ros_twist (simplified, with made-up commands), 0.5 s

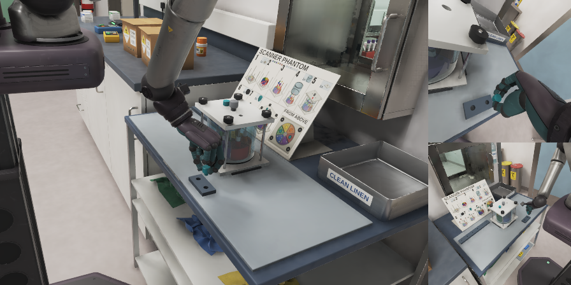R 375 -108 862, 4 -3 -100, 76 -65 5, 13, tips 15 31 124, 24 59 125, 7 59 125, -10 40 60, -21 40 55. Base. Camera 48 -814 1317, 39 81 -44, 91 -41 6

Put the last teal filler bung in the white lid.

twist: {linear: {x: 0.065, y: 0.047, z: 0.202}, angular: {x: 0.01, y: -0.01, z: 0.11}}
gripper: {position: 0.000}
thumb: {thumb_x: 0.000, thumb_y: 0.000, thumb_z: 0.000}
index: {index_x: 0.000, index_y: 0.000, index_z: 0.000}
middle: {middle_x: 0.000, middle_y: 0.000, middle_z: 0.000}
ring: {ring_x: -0.001, ring_y: 0.003, ring_z: -0.005}
little: {little_x: -0.001, little_y: 0.000, little_z: -0.005}
cmd_vel: {linear: {x: 0.000, y: 0.000}, angular: {z: 0.000}}
